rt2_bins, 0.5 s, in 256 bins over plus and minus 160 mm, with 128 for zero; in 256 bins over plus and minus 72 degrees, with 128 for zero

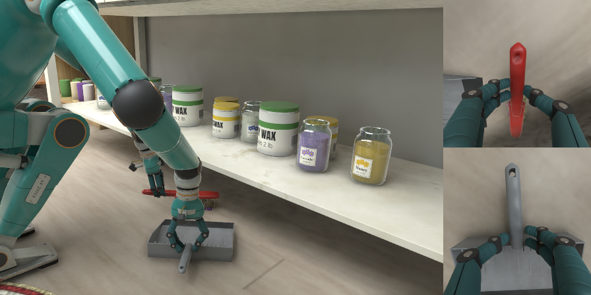R 365 -403 60, -5 -4 -100, -65 76 1, 26, tips 0 -22 146, 12 21 147, -12 21 147. L 503 -87 72, 22 -9 -97, 68 73 9, 16, tips 0 17 145, 12 -17 146, -12 -17 147. Camera -159 -1048 628, 67 67 -32, 71 -71 2

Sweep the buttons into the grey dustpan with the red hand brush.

0 128 128 128 128 128 128 203 128 128 128 128 128 128 128 128 128 46 54 131 127 139 120 253 128 128 128 128 128 128 128 128 128
